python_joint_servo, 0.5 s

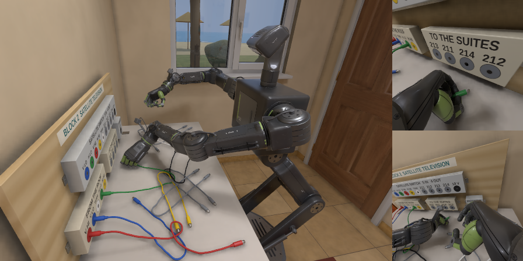R joints 108 87 -106 111 -64 37 -146, 470 -287 208, 6 76 -65, 100 -8 0, 9, tips 18 29 106, 18 64 108, 6 43 75, -10 40 66, -21 39 59. L joints 70 -15 -90 49 25 -79 135, 614 -126 -4, 39 -31 -87, -63 -78 0, 0, tips 18 -35 106, 19 -57 107, 7 -44 69, -9 -40 61, -21 -40 55. Torso joints 372. Base. Camera 461 706 574, -19 -87 -45, -98 20 3
right.servo_j([1.888, 1.515, -1.849, 1.937, -1.118, 0.638, -2.544])
right.gripper.move(0.009)
right.move_thumb(0.018, 0.029, 0.106)
right.move_index(0.018, 0.064, 0.108)
right.move_middle(0.006, 0.043, 0.075)
right.move_ring(-0.010, 0.040, 0.066)
right.move_little(-0.021, 0.039, 0.059)
left.servo_j([1.225, -0.257, -1.567, 0.861, 0.438, -1.379, 2.359])
left.gripper.move(0.000)
left.move_thumb(0.018, -0.035, 0.106)
left.move_index(0.019, -0.057, 0.107)
left.move_middle(0.007, -0.044, 0.069)
left.move_ring(-0.009, -0.040, 0.061)
left.move_little(-0.021, -0.040, 0.055)
torso.move(0.372)
base.move(0.000, 0.000, 0.000)

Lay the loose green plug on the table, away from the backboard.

right.servo_j([1.889, 1.516, -1.849, 1.939, -1.120, 0.639, -2.542])
right.gripper.move(0.010)
right.move_thumb(0.018, 0.029, 0.107)
right.move_middle(0.006, 0.044, 0.074)
left.servo_j([1.278, -0.219, -1.573, 0.975, 0.486, -1.434, 2.355])
left.move_thumb(0.019, -0.051, 0.096)
left.move_index(0.023, -0.041, 0.097)
left.move_middle(0.007, -0.044, 0.064)
left.move_ring(-0.010, -0.041, 0.058)
left.move_little(-0.021, -0.041, 0.052)
